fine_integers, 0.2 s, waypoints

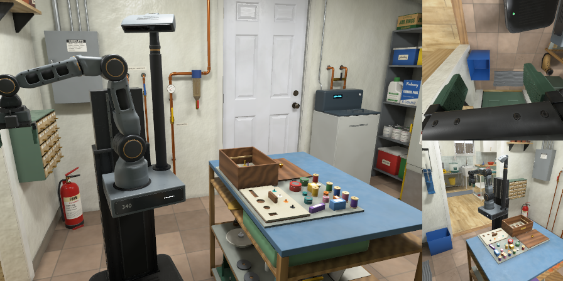R 89 -371 309, 0 0 -100, 0 100 0, 94. Base. Camera 1221 -199 561, -86 43 -26, 45 90 -1
8929,-37106,30917,0,31397,-1,9400,0,0,0

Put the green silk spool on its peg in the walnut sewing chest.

9004,-37104,30910,1,31417,0,9400,4834,-30,-165
